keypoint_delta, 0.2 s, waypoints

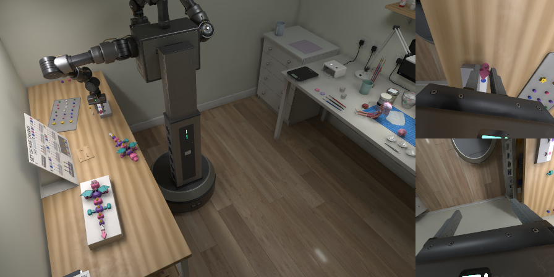R -459 882 2009, 0 100 0, -89 0 -46, 110. L -720 1223 1598, -1 100 0, -97 -1 -24, 24. Base. Camera 1299, 0 68 73, 100 0 0

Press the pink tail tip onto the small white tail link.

R500500500 L524503451527501501479501498 B500500500
